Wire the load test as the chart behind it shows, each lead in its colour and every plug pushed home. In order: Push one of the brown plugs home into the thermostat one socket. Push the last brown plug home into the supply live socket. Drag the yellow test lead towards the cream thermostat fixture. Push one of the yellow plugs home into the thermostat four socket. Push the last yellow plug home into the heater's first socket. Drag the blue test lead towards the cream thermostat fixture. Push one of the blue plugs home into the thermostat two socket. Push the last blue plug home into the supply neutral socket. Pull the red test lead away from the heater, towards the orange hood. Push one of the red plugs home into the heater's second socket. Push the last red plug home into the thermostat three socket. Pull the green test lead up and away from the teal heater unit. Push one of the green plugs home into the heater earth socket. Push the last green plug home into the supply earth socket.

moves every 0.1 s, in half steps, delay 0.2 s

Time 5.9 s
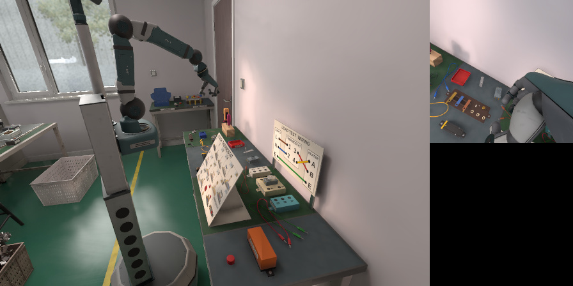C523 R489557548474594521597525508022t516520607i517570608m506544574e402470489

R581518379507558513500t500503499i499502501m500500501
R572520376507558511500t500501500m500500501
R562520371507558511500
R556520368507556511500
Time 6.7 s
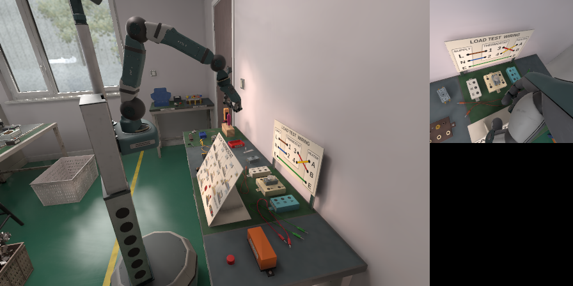C523 R518565500488587548565543438017t517524606i517569608m506544574e420473488

R509510434503524503500
R505506458500514502500
R501502479500506500500
R500500492500502500500
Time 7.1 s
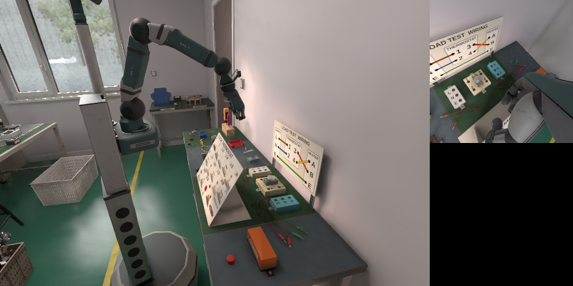C523 R522568483497585553547548426017t517524606i517569608m506544574e425474484

hold
R500500498
R498500499
R485506495498492499500
R469512491495484495500
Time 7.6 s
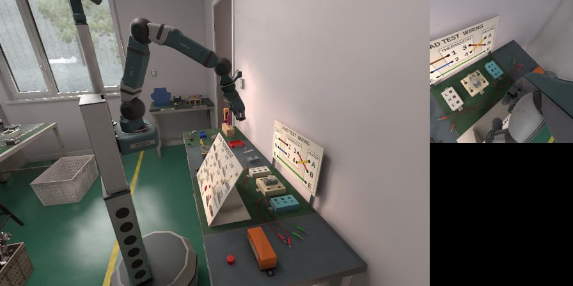C523 R522568481498585553546548425017t517524606i517569608m506544574e426475483

R447522486489472490500
R428532482485462487500
R411538478478454487500
R403540473474452487500
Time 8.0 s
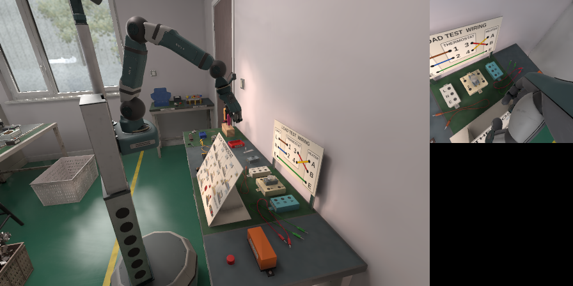C523 R515571479495587548556543429017t517524606i517569608m506544574e421473483

R408540474475456489500
R421536477475462491500
R443526485482472494500
R462516488487482497500
